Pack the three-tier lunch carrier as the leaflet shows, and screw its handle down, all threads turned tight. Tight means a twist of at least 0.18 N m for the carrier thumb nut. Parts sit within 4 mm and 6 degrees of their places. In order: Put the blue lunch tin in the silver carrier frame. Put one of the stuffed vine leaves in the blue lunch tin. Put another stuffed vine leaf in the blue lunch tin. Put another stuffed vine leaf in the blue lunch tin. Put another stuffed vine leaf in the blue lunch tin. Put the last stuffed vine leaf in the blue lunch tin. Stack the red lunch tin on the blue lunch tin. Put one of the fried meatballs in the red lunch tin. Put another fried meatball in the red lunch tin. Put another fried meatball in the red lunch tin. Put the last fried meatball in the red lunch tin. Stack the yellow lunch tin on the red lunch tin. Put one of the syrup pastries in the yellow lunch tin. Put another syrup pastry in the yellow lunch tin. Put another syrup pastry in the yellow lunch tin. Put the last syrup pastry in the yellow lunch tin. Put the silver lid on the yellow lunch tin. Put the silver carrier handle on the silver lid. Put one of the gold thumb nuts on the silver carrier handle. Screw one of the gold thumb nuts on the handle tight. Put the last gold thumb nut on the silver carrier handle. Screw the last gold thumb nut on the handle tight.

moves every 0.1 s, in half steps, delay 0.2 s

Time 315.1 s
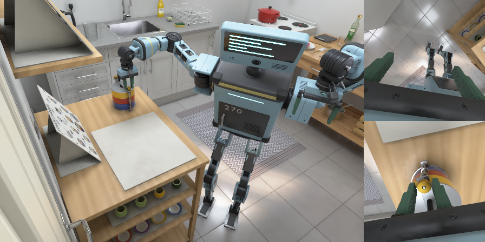C537 R434701581500600499426500432031e496644628 L626635440500600500409500542110e693595474

R500500500500392500500
R500500500500406500469
R500500500500482500500e501506502
R500500500500566500500
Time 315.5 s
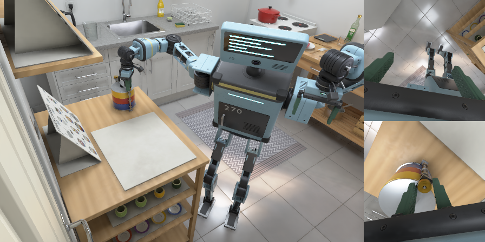C537 R434701581500600499501499400031e496647629 L626635440500600500409500542110e693595474

R500500500500604500500
R500500500500610500500e501486497
R500500500502610499500
R500500500502608499500e501486497
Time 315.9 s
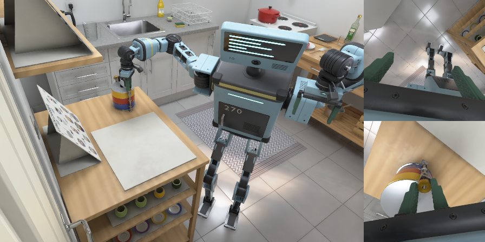C537 R434701581500600499474499404024e496646628 L626635440500600500409500542110e693595474

R500500500500608500500
R500500500500610500500e501486497
R500500500500610500500
R500500500500608500500
